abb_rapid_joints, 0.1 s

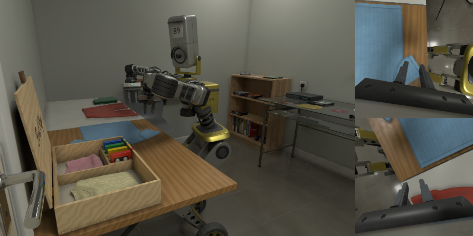R joints 117 74 -100 126 -66 88 -37, 330 -240 121, 0 24 -97, 100 0 0, 29. L joints 110 45 -90 137 -71 64 2, 269 42 121, 0 -42 -91, -100 1 0, 29. Torso joints 256. Base. Camera 437 1253 423, -25 -93 -27, -97 26 1
T_ROB_R: MoveAbsJ [117.4,73.8,-100.1,125.5,-65.6,87.7,-37.3], vmax, fine, tool0;
T_ROB_R: g_MoveTo 29.2;
T_ROB_L: MoveAbsJ [109.9,45.0,-89.9,137.2,-70.9,64.5,2.0], vmax, fine, tool0;
T_ROB_L: g_MoveTo 28.9;
Set_torso [256.3];
Set_base [0.0,0.0,0.0];

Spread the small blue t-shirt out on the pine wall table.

T_ROB_R: MoveAbsJ [117.4,74.0,-100.1,125.6,-65.7,87.7,-37.4], vmax, fine, tool0;
T_ROB_L: MoveAbsJ [109.9,44.8,-89.9,137.1,-70.9,64.5,2.1], vmax, fine, tool0;
Set_base [7.1,0.8,5.2];
